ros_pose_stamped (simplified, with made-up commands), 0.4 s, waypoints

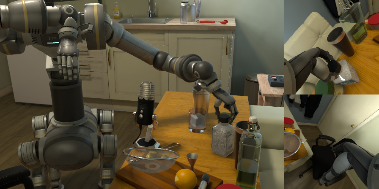R 571 101 982, 0 0 -100, 100 0 0, 81, tips 13 -10 103, 18 89 104, 3 90 105, -11 90 102, -24 88 86. L 534 649 755, 0 0 -100, -64 -77 0, 31, tips 10 -17 104, 20 -60 105, 5 -60 104, -9 -36 47, -18 -35 43. Camera 1558 193 1253, -93 12 -34, 14 99 -3
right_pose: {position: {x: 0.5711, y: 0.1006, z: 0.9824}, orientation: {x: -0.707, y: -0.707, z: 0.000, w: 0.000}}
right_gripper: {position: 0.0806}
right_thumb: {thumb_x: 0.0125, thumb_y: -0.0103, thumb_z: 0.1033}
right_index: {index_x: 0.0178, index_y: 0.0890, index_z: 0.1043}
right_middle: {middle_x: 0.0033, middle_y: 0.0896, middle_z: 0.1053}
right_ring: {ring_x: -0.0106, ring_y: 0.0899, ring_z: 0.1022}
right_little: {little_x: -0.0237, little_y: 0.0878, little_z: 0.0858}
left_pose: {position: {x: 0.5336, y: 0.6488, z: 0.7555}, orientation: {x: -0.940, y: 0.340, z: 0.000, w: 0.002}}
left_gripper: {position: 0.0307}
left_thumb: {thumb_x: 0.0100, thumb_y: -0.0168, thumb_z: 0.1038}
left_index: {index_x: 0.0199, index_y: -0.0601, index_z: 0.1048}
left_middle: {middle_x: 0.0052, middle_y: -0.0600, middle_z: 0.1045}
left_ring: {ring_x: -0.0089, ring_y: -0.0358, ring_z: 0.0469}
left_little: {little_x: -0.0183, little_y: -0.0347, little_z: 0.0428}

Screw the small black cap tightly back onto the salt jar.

right_pose: {position: {x: 0.5719, y: 0.1012, z: 0.9823}, orientation: {x: -0.707, y: -0.707, z: 0.000, w: 0.000}}
left_pose: {position: {x: 0.5344, y: 0.6476, z: 0.7480}, orientation: {x: -0.750, y: 0.661, z: -0.001, w: -0.002}}
left_gripper: {position: 0.0158}
left_thumb: {thumb_x: 0.0170, thumb_y: -0.0498, thumb_z: 0.0918}
left_index: {index_x: 0.0179, index_y: -0.0429, index_z: 0.0993}
left_middle: {middle_x: 0.0047, middle_y: -0.0451, middle_z: 0.0989}
left_ring: {ring_x: -0.0086, ring_y: -0.0356, ring_z: 0.0471}
left_little: {little_x: -0.0180, little_y: -0.0347, little_z: 0.0428}
